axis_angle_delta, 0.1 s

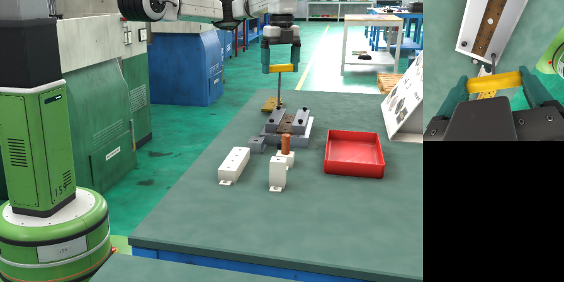R 710 108 181, 0 0 -100, -82 -58 0, 83. Base. Camera 911 -1238 398, -28 91 -31, 96 29 -1

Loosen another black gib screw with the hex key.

position: 0.0 0.0 -0.1; rotation: 0.00 0.00 1.00 27.0; gripper: 7.3
base: 0.0 0.0 0.0
